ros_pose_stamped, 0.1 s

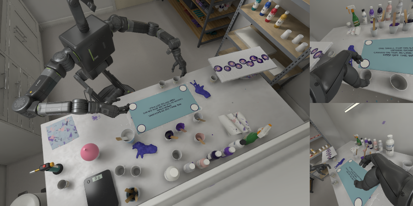R 493 -208 322, 0 82 -57, 100 0 0, 52, tips 15 13 124, 24 81 125, 6 81 125, -10 40 66, -21 39 60. L 561 299 124, 0 -34 -94, -100 1 0, 64, tips 15 -7 124, 24 -86 126, 6 -86 125, -10 -40 67, -22 -39 60. Base. Camera 879 -427 1097, -28 37 -89, 80 59 0
right_pose: {position: {x: 0.4927, y: -0.2082, z: 0.3222}, orientation: {x: -0.626, y: -0.626, z: -0.330, w: 0.327}}
right_gripper: {position: 0.0524}
right_thumb: {thumb_x: 0.0152, thumb_y: 0.0134, thumb_z: 0.1242}
right_index: {index_x: 0.0237, index_y: 0.0806, index_z: 0.1251}
right_middle: {middle_x: 0.0063, middle_y: 0.0809, middle_z: 0.1254}
right_ring: {ring_x: -0.0098, ring_y: 0.0400, ring_z: 0.0662}
right_little: {little_x: -0.0212, little_y: 0.0394, little_z: 0.0600}
left_pose: {position: {x: 0.5607, y: 0.2993, z: 0.1245}, orientation: {x: 0.694, y: -0.699, z: 0.124, w: 0.123}}
left_gripper: {position: 0.0639}
left_thumb: {thumb_x: 0.0152, thumb_y: -0.0073, thumb_z: 0.1244}
left_index: {index_x: 0.0238, index_y: -0.0863, index_z: 0.1256}
left_middle: {middle_x: 0.0062, middle_y: -0.0862, middle_z: 0.1253}
left_ring: {ring_x: -0.0098, ring_y: -0.0402, ring_z: 0.0666}
left_little: {little_x: -0.0215, little_y: -0.0390, little_z: 0.0601}
base: {forward: 0.0000, left: 0.0000, turn_left: 0.000}

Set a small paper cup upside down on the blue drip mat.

right_pose: {position: {x: 0.4930, y: -0.2082, z: 0.3220}, orientation: {x: -0.626, y: -0.626, z: -0.330, w: 0.327}}
right_gripper: {position: 0.0527}
right_thumb: {thumb_x: 0.0153, thumb_y: 0.0131, thumb_z: 0.1242}
right_index: {index_x: 0.0237, index_y: 0.0808, index_z: 0.1250}
right_middle: {middle_x: 0.0063, middle_y: 0.0810, middle_z: 0.1247}
right_ring: {ring_x: -0.0098, ring_y: 0.0400, ring_z: 0.0658}
right_little: {little_x: -0.0214, little_y: 0.0395, little_z: 0.0596}
left_pose: {position: {x: 0.5608, y: 0.2996, z: 0.1217}, orientation: {x: 0.694, y: -0.698, z: 0.124, w: 0.123}}
left_gripper: {position: 0.0643}
left_thumb: {thumb_x: 0.0153, thumb_y: -0.0071, thumb_z: 0.1243}
left_index: {index_x: 0.0238, index_y: -0.0865, index_z: 0.1256}
left_middle: {middle_x: 0.0069, middle_y: -0.0865, middle_z: 0.1253}
left_ring: {ring_x: -0.0099, ring_y: -0.0402, ring_z: 0.0659}
left_little: {little_x: -0.0213, little_y: -0.0394, little_z: 0.0597}
